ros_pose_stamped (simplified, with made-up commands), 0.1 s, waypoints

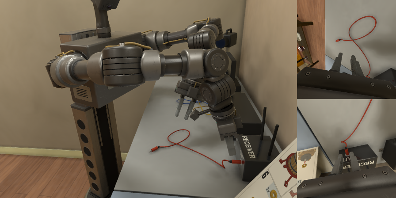R 672 -135 947, 23 11 -97, -42 91 0, 22. L 469 -68 983, -17 -45 -88, 82 44 -38, 27. Base. Camera 800 -734 1391, -53 74 -41, 83 56 -7
right_pose: {position: {x: 0.6719, y: -0.1347, z: 0.9466}, orientation: {x: -0.214, y: 0.968, z: 0.026, w: 0.127}}
right_gripper: {position: 0.0215}
left_pose: {position: {x: 0.4690, y: -0.0676, z: 0.9831}, orientation: {x: 0.471, y: 0.846, z: -0.245, w: 0.039}}
left_gripper: {position: 0.0267}
base: {forward: 0.0000, left: 0.0000, turn_left: 0.000}

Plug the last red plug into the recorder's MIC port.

right_pose: {position: {x: 0.6463, y: -0.1463, z: 0.9594}, orientation: {x: -0.214, y: 0.968, z: 0.028, w: 0.128}}
left_pose: {position: {x: 0.4431, y: -0.0947, z: 0.9594}, orientation: {x: 0.611, y: 0.765, z: -0.194, w: 0.067}}
base: {forward: 0.0001, left: 0.0000, turn_left: 0.001}
